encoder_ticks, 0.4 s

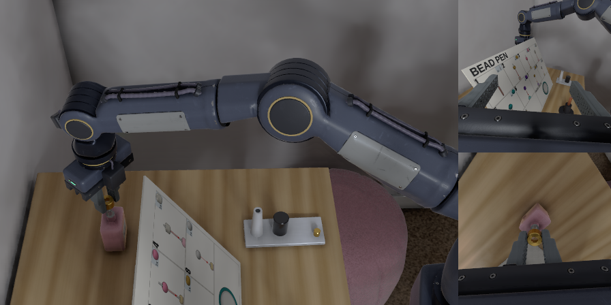R joints 18 63 -4 36 -17 76 -151, 611 -426 125, 0 0 -100, -71 -71 0, 21. L joints 17 27 1 118 73 68 34, 408 92 292, 26 -96 -13, -97 -26 0, 110. Torso joints 506. Camera 485 271 1046, -8 -64 -76, -99 12 0
2251,2765,2005,2452,1859,2916,329,21,2247,2351,2060,3394,2882,2819,2434,110,506

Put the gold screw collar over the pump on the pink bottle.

2254,2770,2005,2451,1860,2907,331,17,2247,2351,2060,3394,2882,2820,2434,110,506
